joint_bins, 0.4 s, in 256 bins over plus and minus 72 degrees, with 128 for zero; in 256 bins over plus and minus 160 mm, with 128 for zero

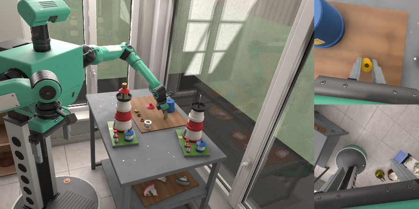R joints 142 73 -119 125 -67 99 -130, 413 -358 427, 0 0 -100, 0 -100 0, 110. L joints 41 81 -71 99 -124 54 73, 494 595 39, 26 22 -94, 66 -75 0, 23. Torso joints 711. Base. Camera 874 -805 945, -27 83 -50, 93 36 11

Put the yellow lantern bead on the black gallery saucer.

128 128 128 128 128 128 128 255 135 131 135 134 137 138 113 38 128 128 128 128
